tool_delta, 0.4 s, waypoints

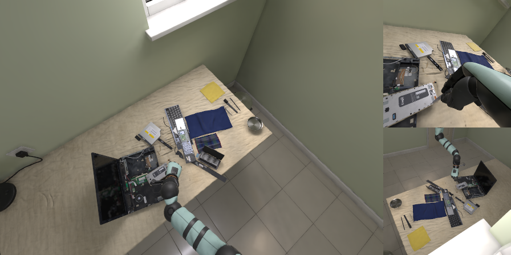R -127 901 99, -23 97 -4, 23 9 97, 0, tips 15 38 124, 21 54 125, 5 51 124, -12 43 55, -28 40 51. Base. Camera 1777, 0 93 38, 100 0 0

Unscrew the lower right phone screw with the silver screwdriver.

R499501505t501509497i499490496m500499499r500499501l500500500
